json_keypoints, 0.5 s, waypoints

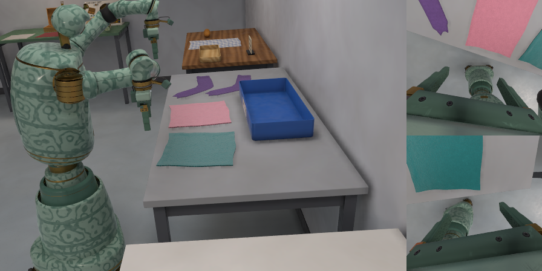R 341 -425 976, 0 0 -100, -25 -97 0, 110. L 511 71 1092, 0 0 -100, -25 -97 0, 110. Base. Camera 115 -1706 1510, 29 86 -43, 93 -35 -7
{"right": {"points": [341.4, -425.4, 1095.6, 357.8, -362.4, 975.6, 324.9, -488.2, 975.5]}, "left": {"points": [511.3, 71.1, 1211.9, 494.7, 8.1, 1092.0, 527.5, 133.9, 1091.9]}, "base": [0.0, 0.0, 0.000]}

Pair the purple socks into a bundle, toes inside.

{"right": {"points": [341.4, -425.6, 1095.7, 357.6, -362.6, 975.7, 324.9, -488.4, 975.7]}, "left": {"points": [511.7, 70.9, 1211.4, 494.9, 7.9, 1091.5, 527.6, 133.7, 1091.3]}, "base": [56.3, 87.9, -0.067]}
